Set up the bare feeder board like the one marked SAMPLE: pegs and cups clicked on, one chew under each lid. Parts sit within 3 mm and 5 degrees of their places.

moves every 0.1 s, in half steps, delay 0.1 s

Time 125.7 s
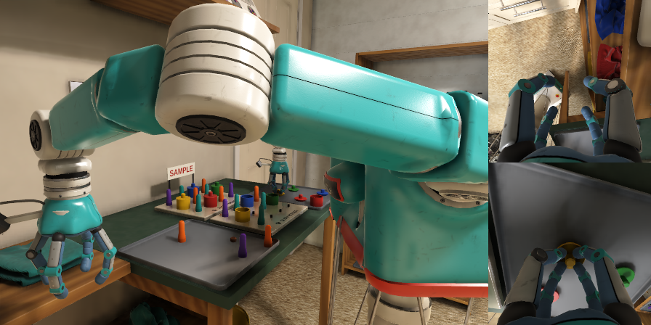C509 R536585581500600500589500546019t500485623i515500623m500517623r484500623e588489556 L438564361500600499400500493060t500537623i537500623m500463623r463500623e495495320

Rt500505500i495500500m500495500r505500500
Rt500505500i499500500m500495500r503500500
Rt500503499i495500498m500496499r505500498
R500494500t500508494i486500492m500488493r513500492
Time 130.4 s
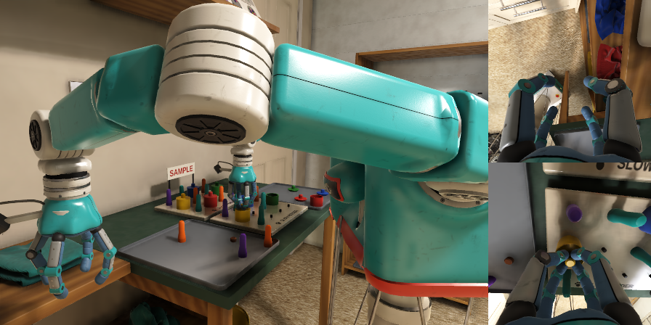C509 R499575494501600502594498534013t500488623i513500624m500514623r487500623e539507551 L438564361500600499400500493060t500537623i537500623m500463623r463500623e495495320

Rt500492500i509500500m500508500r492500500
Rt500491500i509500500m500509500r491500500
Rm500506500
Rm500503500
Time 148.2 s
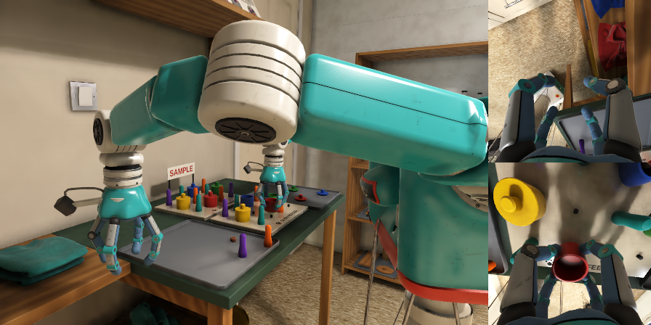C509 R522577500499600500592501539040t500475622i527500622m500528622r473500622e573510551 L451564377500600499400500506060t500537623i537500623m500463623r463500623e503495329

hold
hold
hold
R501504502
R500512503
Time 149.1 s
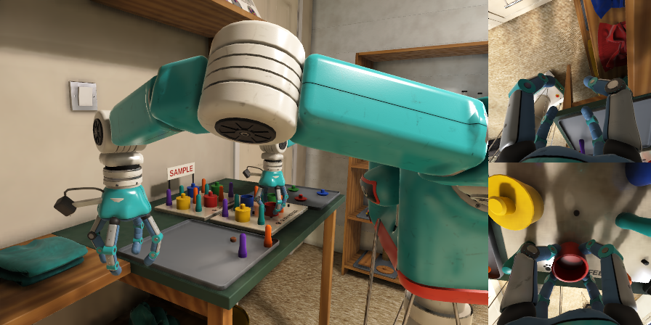C509 R522581500500600500592500539040t500474622i527500622m500528622r473500622e572512550 L451564377500600499400500506060t500537623i537500623m500463623r463500623e503495329

R503516500
R503516500
R503516500e497502497
R501522502
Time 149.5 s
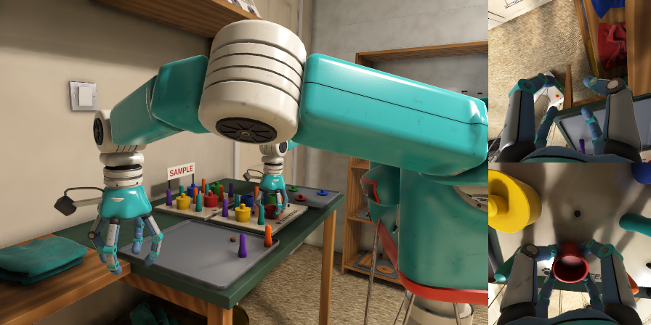C509 R522583500499600500592501539040t500475622i527500622m500528622r474500622e572513550 L451564377500600499400500506060t500537623i537500623m500463623r463500623e503495329

R501528502
R503530500
R501530502
hold
hold
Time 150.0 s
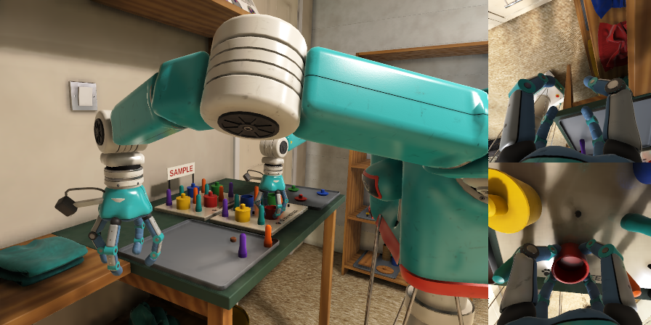C509 R522583500499600500592501539040t500475621i527500621m500528621r474500621e572513550 L452564377500600500400500506060t500537623i537500623m500463623r463500623e503494330

hold
R501508502
R501492502
R500490500
hold
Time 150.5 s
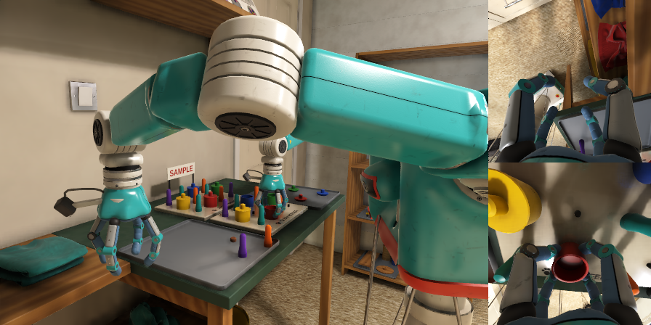C509 R522583500500600500592500539040t500474621i526500622m500527622r473500622e572513550 L451565378500600499400500506060t500537623i537500623m500463623r463500623e503494329

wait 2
Rt500528483i460500473m500460474r540500473
R500494500t500510496i484500494m500484494r516500494
Rt500499500i500500501m500500501r500500501
Rt500498500i502500500m500501500r499500500
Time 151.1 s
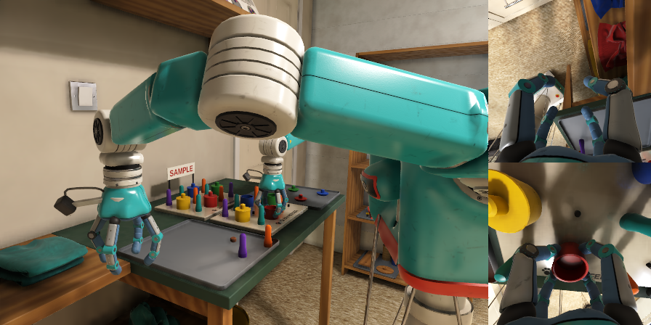C509 R522583500500600500592500539042t500474622i527500622m500528622r472500622e572513550 L451564377500600499400500506060t500537623i537500623m500463623r463500623e503494329

R500494500t500497500i503500500m500502500r498500500
R502492499t500497500i503500499m500503499r497500499
R503476500t500493501i507500500m500506500r493500500
R503456497m500507500r493500500
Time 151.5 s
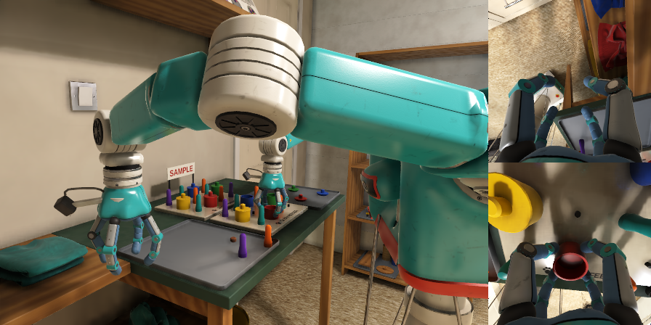C509 R522580500500600500592500539051t500469622i531500622m500533622r468500623e572511550 L451564377500600499400500506060t500537623i537500623m500463623r463500623e503494329

R498434486t500495501m500504501
R494422471t500503501i496500501m500496501r504500501
R484424448t500511500i489500500m500489500r511500500
R478434427t500512500m500488500r512500500
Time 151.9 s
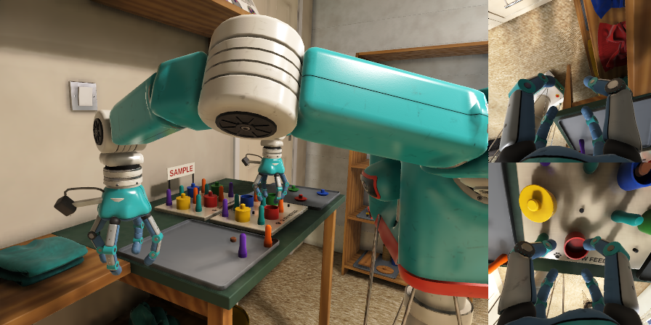C509 R520566494500600500592500539051t500469623i532500623m500533623r467500623e568506548 L451564378500600499400500506060t500537623i537500623m500463623r463500623e503494329

R472454414t500504498i494500498m500493498r507500498e427488451
R469474405t500516493i476500489m500475489r525500489e423492440
R470492402t500501500i497500500m500497500r503500500
R470504402t500515494i481500491m500480491r520500491
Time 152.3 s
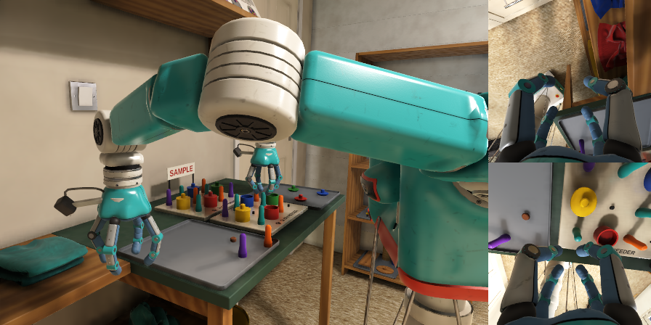C509 R514560478500600500592500539024t500481620i517500619m500517619r483500619e556504539 L451565377500600499400500506060t500537623i537500623m500463623r463500623e503495329

R468510401t500495504i508500505m500508505r492500505
R470520402t500506498i491500497m500490496r510500496
R468524404t500492504i511500506m500511505r488500505
R471528407m500508503
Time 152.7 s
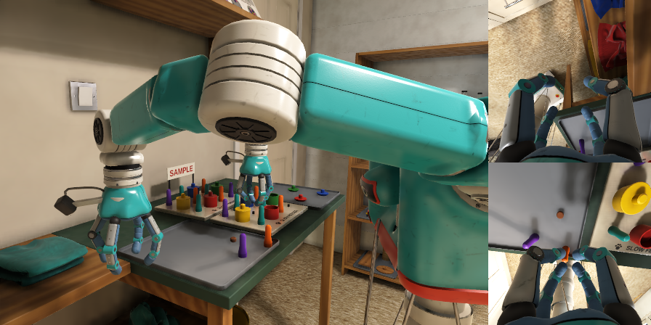C509 R506564454500600500592500539015t500484620i513500619m500512619r488500619e538508519 L451564377500600499400500506060t500537623i537500623m500463623r463500623e503495329

R475526419
R479522432r495500502
R484516450
R490510467
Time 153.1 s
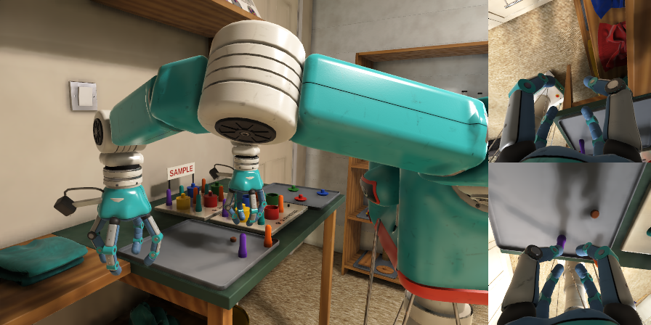C509 R501569439500600500592500539031t500478623i522500623m500522623r478500623e531511504 L451564377500600499400500506060t500537623i537500623m500463623r463500623e503495329

R497506484
R500504494
hold
hold
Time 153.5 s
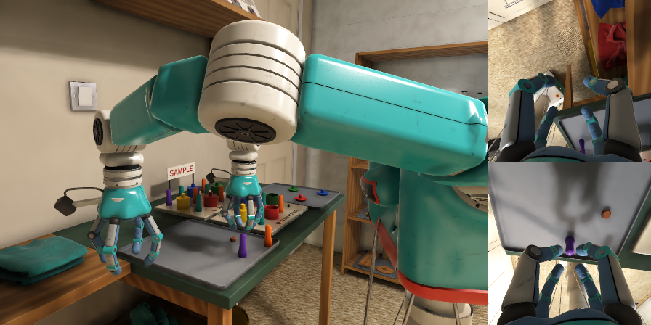C509 R500571437500600500592500539032t500478623i522500623m500522623r477500623e530512502 L451564377500600499400500506060t500537623i537500623m500463623r463500623e503495329

hold
R501508502501502502500
R501520502
R502530499
R502534499t500504500i496500500m500497500r504500500
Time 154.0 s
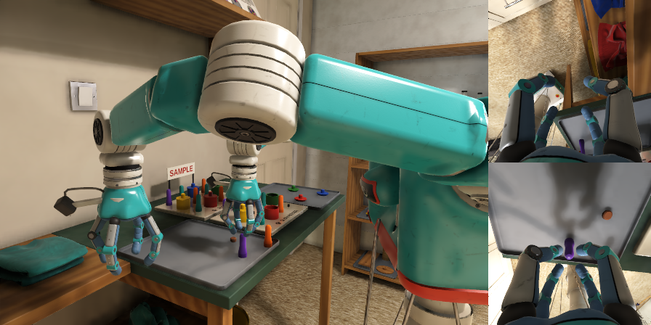C509 R500575437499600500592500538032t500478623i522500623m500522623r477500623e530514502 L451564377500600499400500506060t500537623i537500623m500463623r463500623e503495329

R502530499i495500500m500496500r505500500
R501518502t500505500i495500500
R503506500t500505500i495500500m500496500r505500500
Rt500504500i495500500m500496500r505500500
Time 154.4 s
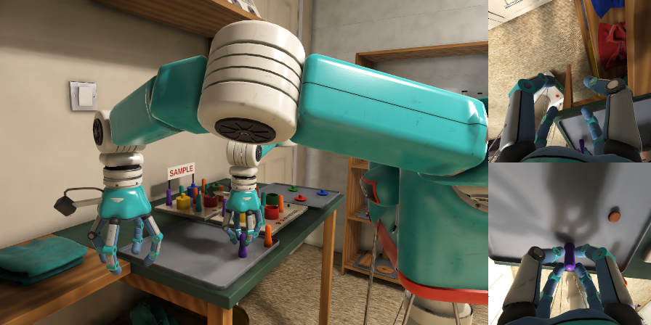C509 R500580437499600500592500538024t500482623i518500623m500519623r482500623e530517502 L451564377500600499400500506060t500537623i537500623m500463623r463500623e503495329

R502498499t500504500i495500500m500496500r505500500
R500498500t500505500i494500500m500496500r505500500
Ri494500500m500495500r505500500
Rt500505500i498500500r501500500
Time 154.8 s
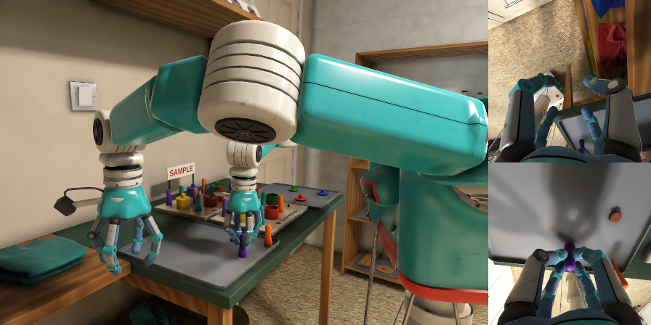C509 R500580437499600500592500538015t500487623i513500624m500515623r486500624e530517502 L451564377500600499400500506060t500537623i537500623m500463623r463500623e503495329

Rt500501500i497500499m500499500r502500499
R503494500t500515490i476500484m500479486r523500485
R503478500t500528478i461500464m500463467r539500465
R505458506t500535466i456500445m500457449r544500447
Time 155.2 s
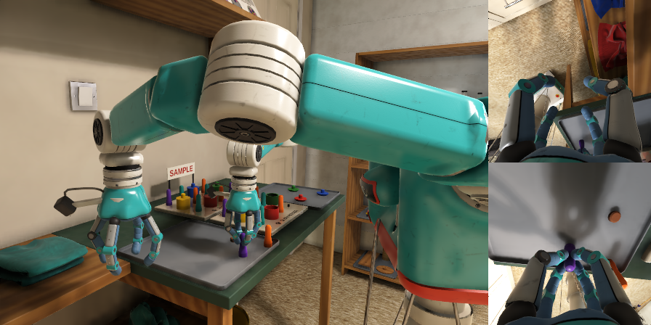C509 R500578437499600500592500538010t500489622i511500623m500512622r488500623e530516502 L451564377500600499400500506060t500537623i537500623m500463623r463500623e503495329

R515448530t500533468i457500447m500458452r543500449
R527446556i457500449r543500450
R533450577t500532469m500458453
R537454587
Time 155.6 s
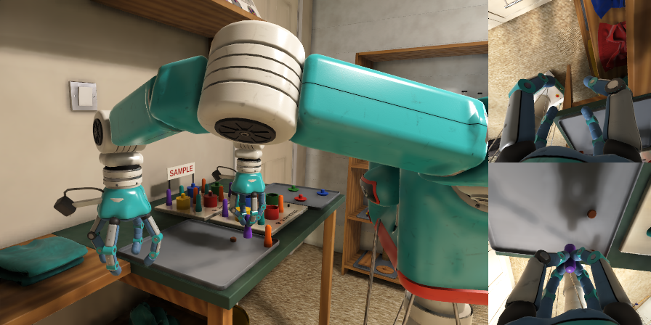C509 R503569445499600500592501538009t500490622i511500622m500512622r489500622e533512509 L451564377500600499400500506060t500537623i537500623m500463623r463500623e503495329

R539460590e550470581
R539466590
R539470590
R542476593
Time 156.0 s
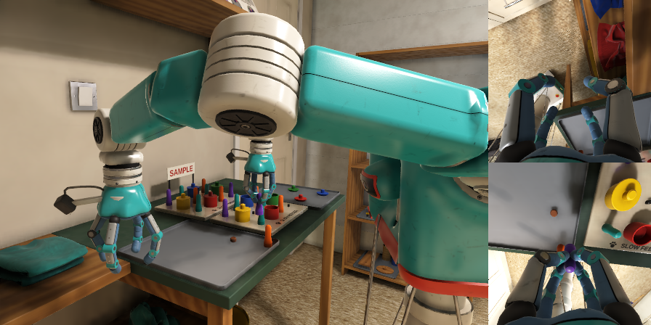C509 R513561467499600500592501538009t500490622i511500622m500512622r489500622e547505531 L451564378500600499400500506060t500537623i537500623m500463623r463500623e503494330

R541474594
R542476593
R542480593
R541484594
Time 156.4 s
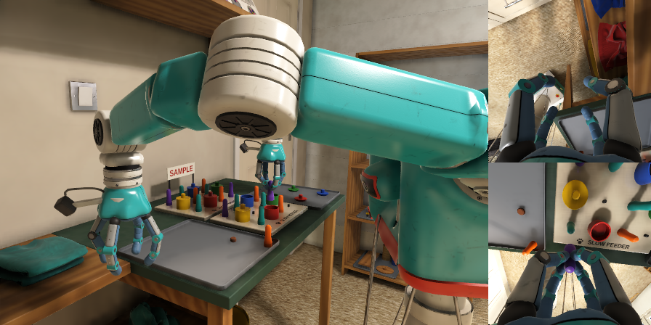C509 R521556487499600500592501538009t500490622i511500622m500512622r489500622e565501545 L451564377500600499400500506060t500537623i537500623m500463623r463500623e503494329

R541490594
R542492596
R543498594
R541504594
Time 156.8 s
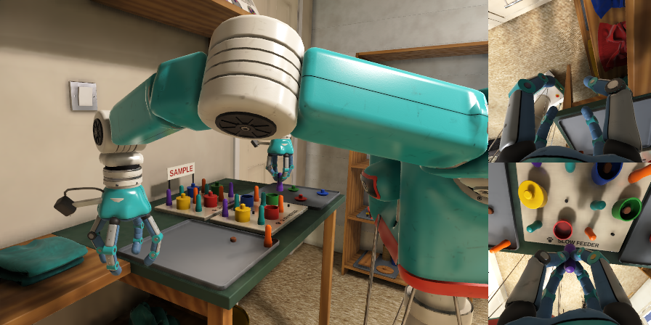C509 R529555505499600500592501538009t500490622i511500622m500512622r489500622e580499552 L451564377500600499400500506060t500537623i537500623m500463623r463500623e503494329

R539514593
R539522590
R535532575
R525538557
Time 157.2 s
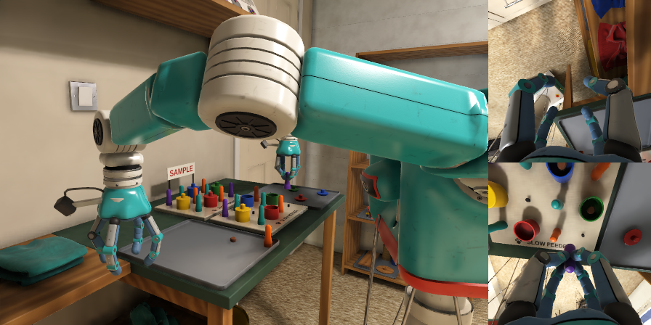C509 R538559524499600500592500538009t500490622i511500622m500512622r489500622e600496556 L451564377500600499400500506060t500537623i537500623m500463623r463500623e503494329

R513536534
R507530515
R504518505
R503508500
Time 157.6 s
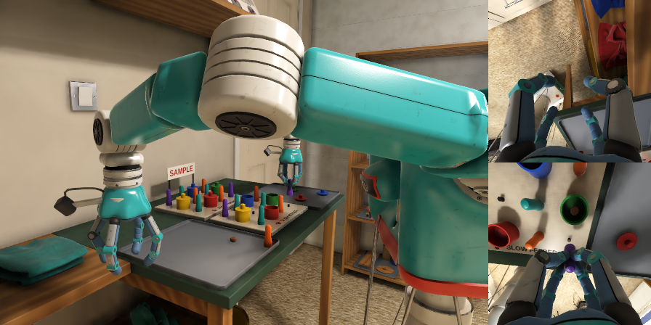C509 R540567531499600500592500538009t500490622i511500622m500512622r489500622e606496556 L451564377500600499400500506060t500537623i537500623m500463623r463500623e503494329

hold
hold
hold
R499508498
R497518497500500503500
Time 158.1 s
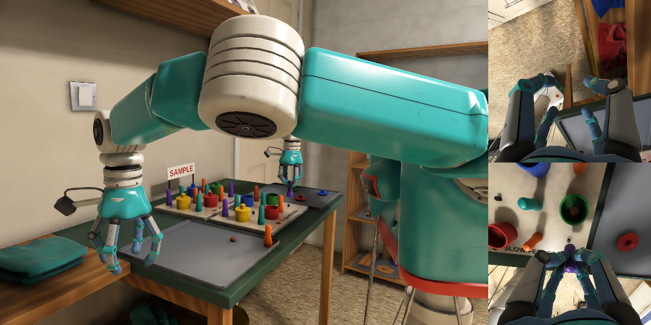C509 R540568531499600500592500538009t500490622i511500622m500512622r489500622e606496556 L451564377500600499400500506060t500537623i537500623m500463623r463500623e503494329

R499524498501500504500
R502522499501500504500
R502518499
R503514500
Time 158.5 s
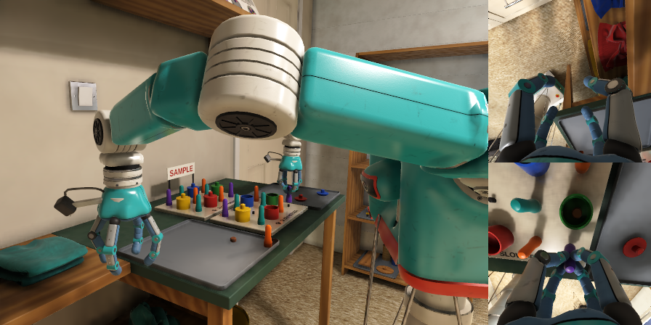C509 R540574530497600501592502538009t500490622i511500622m500512622r489500622e605498556 L451564377500600499400500506060t500537623i537500623m500463623r463500623e503494329

R501514502
R501516502
R502518499
R503522500
